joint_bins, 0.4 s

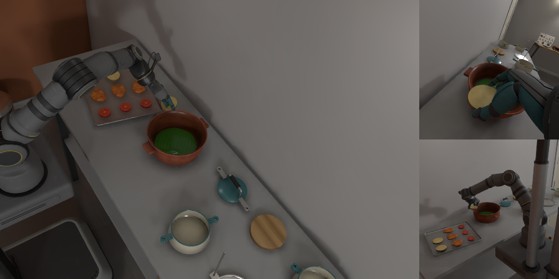R joints 12 46 41 86 102 -75 -23, 595 28 123, 46 -2 -89, -5 -100 -1, 38, tips 13 4 105, 13 73 106, 5 37 53. Torso joints 575. Base. Camera 51 -738 1082, 46 44 -77, 80 -58 15

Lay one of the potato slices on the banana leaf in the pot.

149 131 115 117 138 124 130 75 128 128 128 128 128 128 128 128 128 128 128 128 128
